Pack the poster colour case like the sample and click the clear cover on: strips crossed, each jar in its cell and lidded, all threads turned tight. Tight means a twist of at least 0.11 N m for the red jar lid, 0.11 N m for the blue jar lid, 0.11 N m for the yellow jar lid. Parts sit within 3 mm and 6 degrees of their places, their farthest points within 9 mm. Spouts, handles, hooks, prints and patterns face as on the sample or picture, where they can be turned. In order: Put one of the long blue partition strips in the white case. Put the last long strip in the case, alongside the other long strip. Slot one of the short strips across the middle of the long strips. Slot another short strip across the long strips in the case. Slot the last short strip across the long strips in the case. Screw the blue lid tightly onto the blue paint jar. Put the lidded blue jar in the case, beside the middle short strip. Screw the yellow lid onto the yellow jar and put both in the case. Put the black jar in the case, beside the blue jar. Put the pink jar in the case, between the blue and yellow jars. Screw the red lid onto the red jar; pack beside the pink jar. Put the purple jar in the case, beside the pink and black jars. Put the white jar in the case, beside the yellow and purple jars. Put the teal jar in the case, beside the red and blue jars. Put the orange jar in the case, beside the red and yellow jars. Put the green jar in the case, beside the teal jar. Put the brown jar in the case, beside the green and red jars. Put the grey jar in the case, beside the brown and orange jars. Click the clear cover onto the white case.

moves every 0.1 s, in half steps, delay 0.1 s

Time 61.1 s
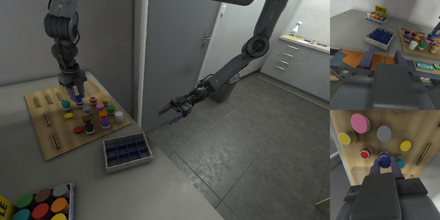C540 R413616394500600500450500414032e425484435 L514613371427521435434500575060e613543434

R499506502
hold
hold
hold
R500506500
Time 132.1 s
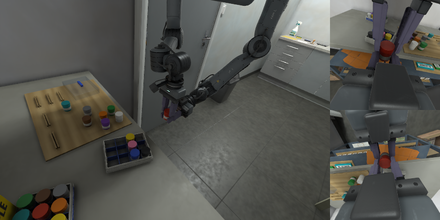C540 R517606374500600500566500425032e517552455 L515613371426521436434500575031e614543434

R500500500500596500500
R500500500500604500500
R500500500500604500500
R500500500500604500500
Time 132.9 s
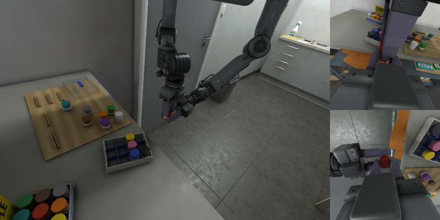C540 R517606374500600500428500431032e509553462 L515613371426521436434500575031e614543434

R499500502501606498500
R500500500500604500500
R500500500502604501500
R500500500502606501500
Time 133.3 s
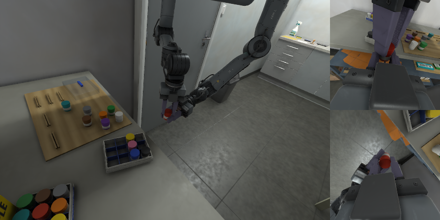C540 R517606374500600500400500504032e505553463 L515613371426521436434500575031e614543434

R500500500500606500500
R500500500500604500500
R500500500500604500500
R500500500500606500500
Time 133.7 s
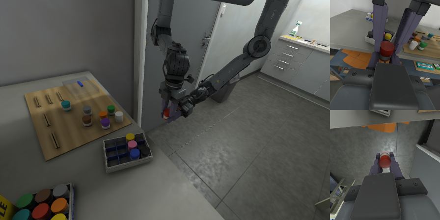C540 R517606374500600500434500575032e502553463 L515613371426521436434500575031e614543434

R500500500500604500500
R500500500502596501500
R500500500502586501500
R498500499500574500500
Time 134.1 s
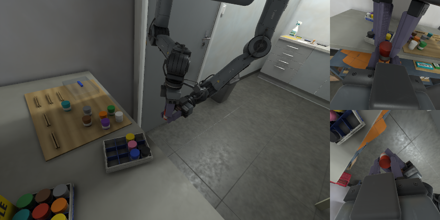C540 R517606374500600501502499600033e499553460 L515613371426521437435500576032e614543434

R500500500500562500500
R500500500500552500500
R500500500500542500500
R500500500500524500500
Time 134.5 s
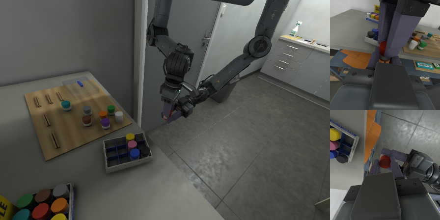C540 R517606374500600500544500590032e497552458 L515613371426521436435500576031e614543434

R500500500500510500500
hold
hold
L500500500500496500529
hold
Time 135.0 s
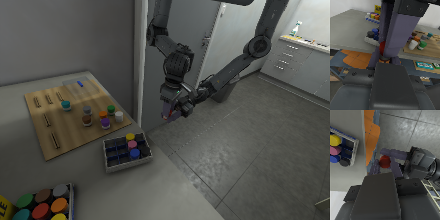C540 R517606374500600500549500587032e497552457 L515613371426521436435500576031e614543434

L500500500500498500500
hold
hold
L500500500
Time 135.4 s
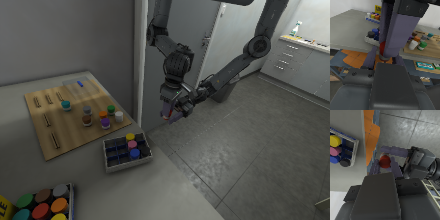C540 R517606374500600500550500586032e497552457 L515613371426521436434500575055e614543434

hold
hold
R486500487500490500500 L510496511
R470500474500480500500 L525490524
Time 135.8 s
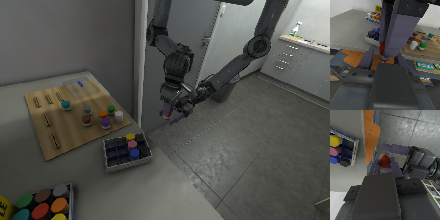C540 R517606373500600501549500587032e497552457 L515613371427521435434500575060e614543434

R450500454500466500500 L538486534
R429502437500454500500 L544484539
R419502426498450499500 L545482543
R420504424497450501500 L543482542e558496497
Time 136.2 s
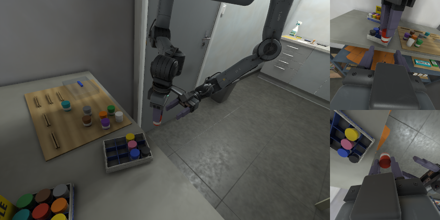C540 R504606362500600501523499597032e500552451 L523609379427521435434500575060e627544433

R420504424499448502500 L537486536
R418504423499448502500 L528490525
R420506424500450500500 L513494514
R427508432500454500500
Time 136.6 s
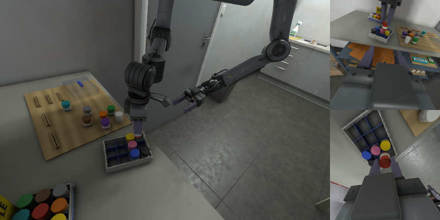C540 R486608345500600501484499599032e501549436 L531607386427521435434500575060e638543433

R445510450497466501500
R467512471497480501500
R487514490
R497508497500498500500
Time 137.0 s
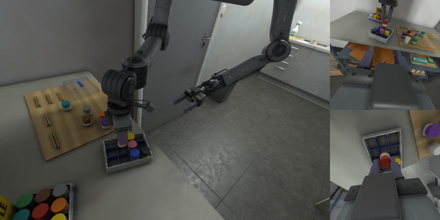C540 R476610336500600500462500593032e498545423 L531607386427521435434500575060e638543433

hold
hold
R500510500
R500524500
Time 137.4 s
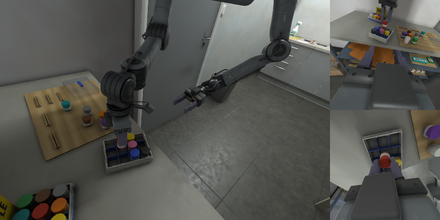C540 R476611336500600500462500592032e498544422 L531607386427521435434500575060e638543433

R502532501
R502536501
R500534500
R500528500
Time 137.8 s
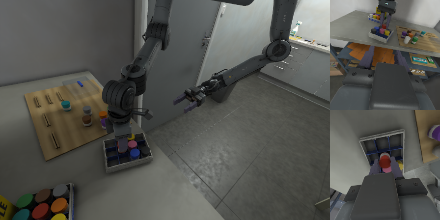C540 R476619336500600500462500592032e498544421 L531607386427521435434500575060e638543433

R500518500
R500512500500500500510
hold
hold
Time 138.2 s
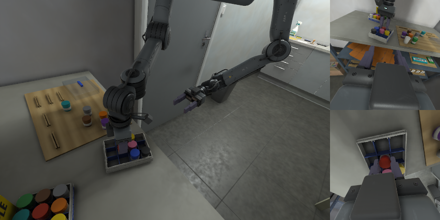C540 R476622336500600500462500592032e498543420 L531607386427521435434500575060e638543433

hold
hold
hold
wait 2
R500488500
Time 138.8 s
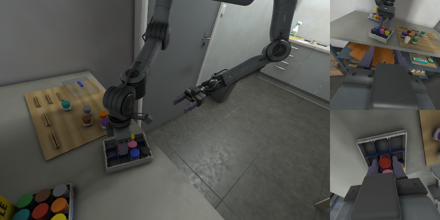C540 R476622336500600500462500592042e498543420 L531607386427521435434500575060e638543433

R498476504500496500500
R487474516500480500500
R474478535500462500500
R457486555500442500500
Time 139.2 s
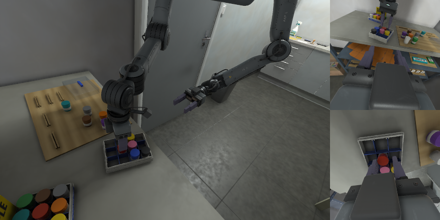C540 R474618338500600500452500588042e497544423 L531607386427521435434500575060e638543433

R446494570500424500506
R441498577500416500500
R443500578500416500500
R444502574500418500500
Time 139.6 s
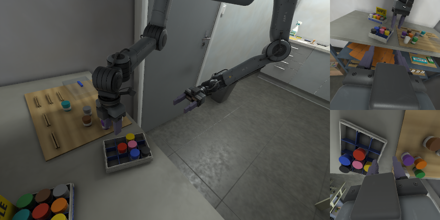C540 R462616353500600500412500548042e494549436 L531607386427521435434500575060e638543433

R449502567500424500500
R463500550502444501500
R478500532502466501500
R490500513500484500500
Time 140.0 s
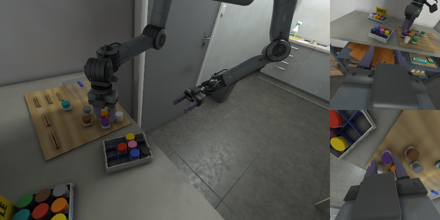C540 R453616366499600500400499500048e493551444 L531607386427521435434500575060e638543433

R497500503
hold
hold
R500510500
R499518502
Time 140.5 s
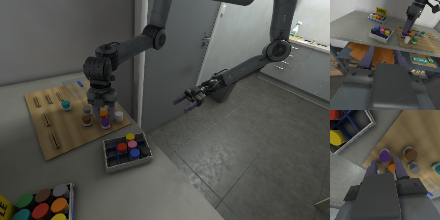C540 R452616367500600500400500496048e493551445 L531607386427521435434500575060e638543433

R499522502
R500520500500500500460
R498514499500498500460
R498508499500498500460e488498497
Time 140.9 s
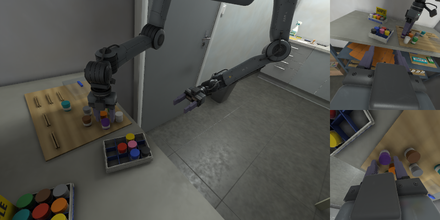C540 R452621368500600500400500496048e491551445 L531607386427521435434500575060e638543433

hold
hold
R502500501501502498464
hold
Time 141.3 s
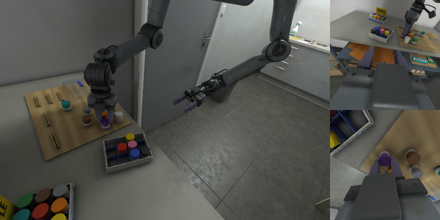C540 R451622367500600500400500495033e490550445 L531607386427521435434500575060e638543433

R502502501500500500500
hold
hold
hold
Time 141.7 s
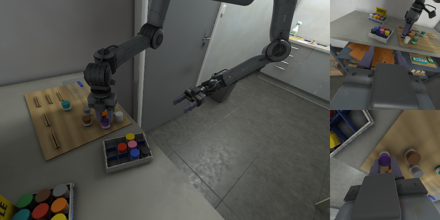C540 R451622368500600500400500496032e490550445 L531607386427521435434500575060e638543433

R500484500
R503466499
R508450492500502500500
R518444488500506500500
